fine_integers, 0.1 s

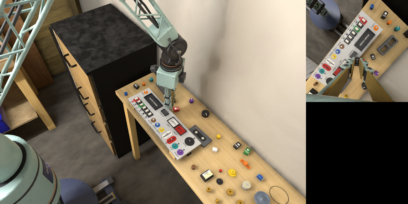R 757 -89 104, 1 0 -100, 84 55 1, 16. Base. Camera 331 -625 947, 33 54 -78, 84 -55 -2
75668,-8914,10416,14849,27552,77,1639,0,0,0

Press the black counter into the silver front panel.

74024,-8724,10016,19026,24954,55,906,7,0,-1
